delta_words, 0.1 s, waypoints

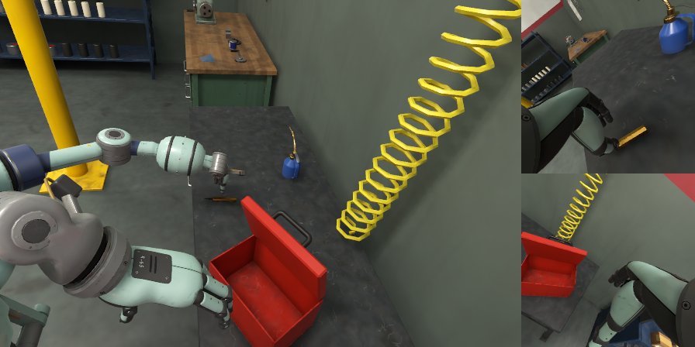R -68 404 197, 0 100 0, 98 0 19, 96, tips 15 -12 123, 21 106 124, 4 106 125, -13 107 122. L -60 845 910, 1 100 0, 6 0 -100, 31, tips 15 -24 125, 21 -69 125, 4 -70 125, -13 -70 121. Camera 1808, 7 64 76, 99 -10 0

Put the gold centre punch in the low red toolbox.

R left 1 down 1 L down 40 open 6t500503499i500497500m500497500r500497500
